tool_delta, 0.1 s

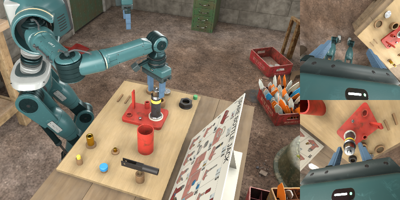R 25 673 926, 0 100 0, -66 0 75, 50. L -104 542 1285, 0 100 0, 17 0 -99, 110. Base. Camera 828, 0 61 79, 100 0 0

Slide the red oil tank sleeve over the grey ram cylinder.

R500500495500500500500 L500500500 B500500500
